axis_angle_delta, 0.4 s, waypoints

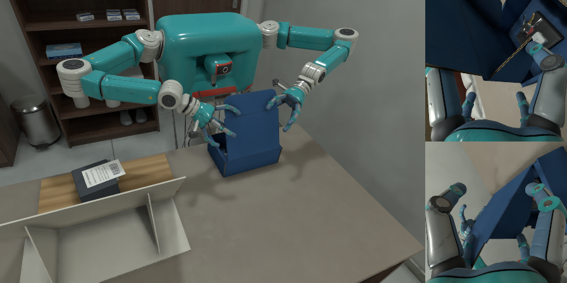R 465 -108 1006, 34 77 -55, -92 14 -37, 111, tips 0 -62 123, 61 0 123, 0 63 123, -63 0 123. L 464 90 1005, 32 -78 -54, -92 -12 -37, 110, tips 0 61 123, 62 0 124, 0 -62 123, -61 0 123. Base. Camera 1060 -435 1531, -69 32 -65, 38 92 6

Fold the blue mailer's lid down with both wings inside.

right position: -0.3 0.1 -0.4; rotation: 0.06 -1.00 0.00 1.0; gripper: 11.0; thumb: 0.0 0.0 0.0; index: 0.0 0.0 0.0; middle: 0.0 -0.1 0.0; ring: 0.0 0.0 0.1
left position: -0.4 0.0 -0.3; rotation: 0.13 -0.98 0.12 0.8; gripper: 10.9; thumb: 0.0 0.0 0.0; index: 0.0 0.0 0.0; middle: 0.0 0.1 0.0; ring: 0.0 0.0 0.0
base: 0.0 0.0 0.0
